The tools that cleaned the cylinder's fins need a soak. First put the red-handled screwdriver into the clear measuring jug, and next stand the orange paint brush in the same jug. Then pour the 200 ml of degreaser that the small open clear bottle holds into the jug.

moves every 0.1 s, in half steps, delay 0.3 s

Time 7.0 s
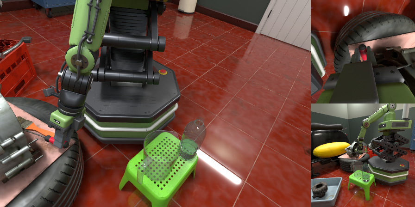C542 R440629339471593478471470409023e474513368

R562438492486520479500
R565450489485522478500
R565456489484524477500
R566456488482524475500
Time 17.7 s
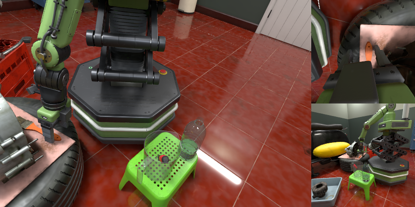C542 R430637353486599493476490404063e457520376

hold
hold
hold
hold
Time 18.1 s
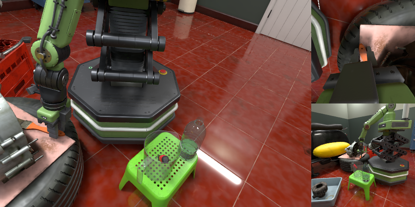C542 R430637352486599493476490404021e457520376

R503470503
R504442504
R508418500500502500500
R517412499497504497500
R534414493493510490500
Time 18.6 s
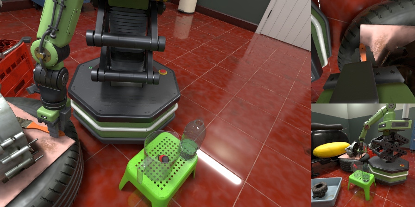C542 R430635353486599493476489404020e457517374

R550424487488518483500
R562438481485522478500
R564450478484524477500
R563454476484524477500
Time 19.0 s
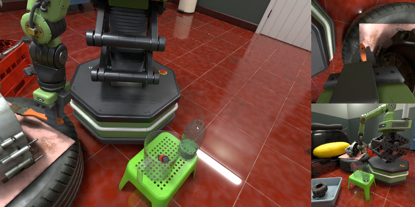C542 R434618352488599490472487405020e459498364

R563456476484524477500
R564456478482526475500
R564456478482526475500
R563456476482524478500
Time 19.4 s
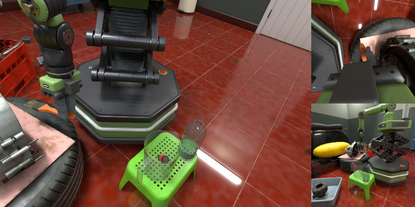C542 R447607348502598480454483413020e458486362

R564456475482524478500
R566460476482524475500
R567462475482524475500
R567464475482524478500
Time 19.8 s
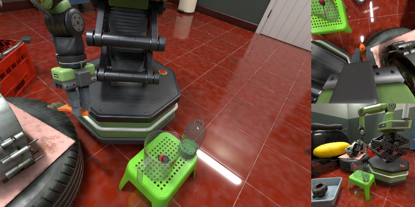C542 R460598343513593466436482426020e456479362

R568466473482526478500
R570470475481526477500
R570472475482524475500e499522501
R571474473484524477500
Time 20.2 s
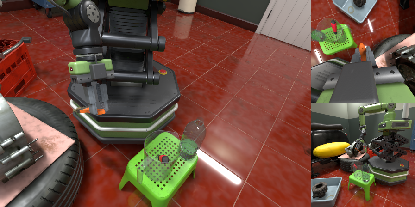C542 R474590337521585452421485441020e455477362

R571476473482524478500
R573476475481524477500
R573478475481526477500
R571478473482526478500
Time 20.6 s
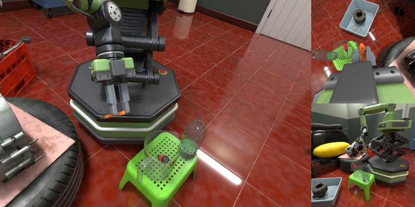C542 R489584332524574437409494458020e457481362

R568480473482524478500
R554482480485518481500
R540486486490514485500
R522490493
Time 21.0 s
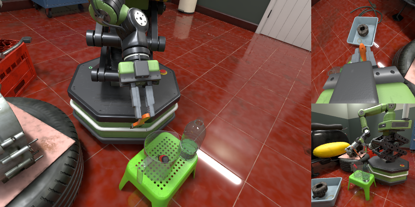C542 R505580326522561424403505476020e463489361

hold
hold
hold
R499526501
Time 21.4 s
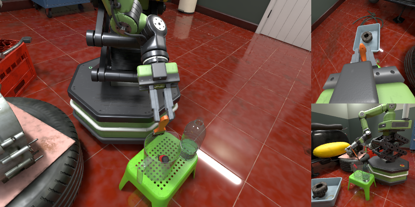C542 R514578323519553417402514486020e468495361

R500556500
R500580500e511574524
R499590501e508582532
R497592503e513582536
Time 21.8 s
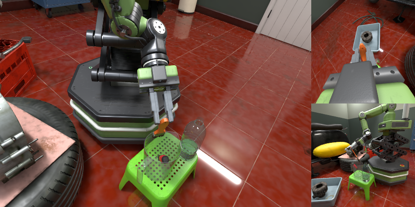C542 R514581322519553417402514486020e469496362

R499586504e523570535
R499578504e538554527
R499568504e568530514
R499548504e577510506
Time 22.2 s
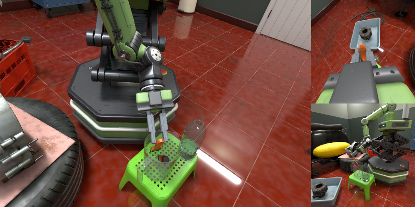C542 R514600322520553417402514485020e472512368

R499524499e564500502
R497516500e544500503
R497516503502502504513e533504506
Re517504505
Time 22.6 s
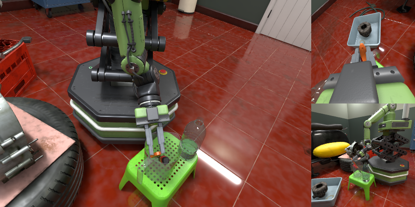C542 R514613322521552417402515485020e484520372

hold
hold
hold
hold
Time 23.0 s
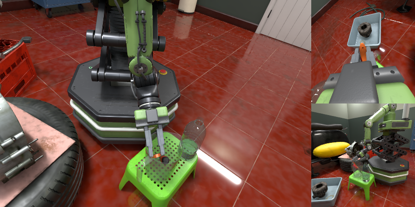C542 R514615322521552417402515485029e491519372

hold
hold
R497496500
hold
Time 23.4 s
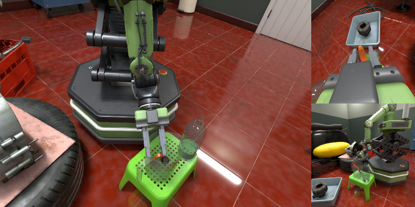C542 R514615322519553417402514486033e491520373

hold
hold
R498474511
R497450521500498500508
